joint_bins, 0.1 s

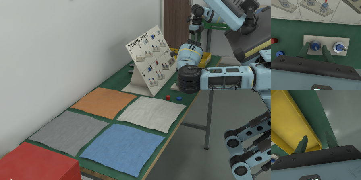R joints 127 99 -77 113 96 -106 50, 349 -540 109, -1 -1 -100, -58 -81 1, 58. L joints 120 8 -84 108 -108 91 -109, 452 -64 44, 26 -14 -95, -46 -89 0, 44. Torso joints 293. Base. Camera 466 1365 721, 14 -88 -46, -99 -14 -4

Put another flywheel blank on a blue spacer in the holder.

128 128 128 128 128 128 128 135 132 128 132 129 133 131 128 102 128 128 128 128
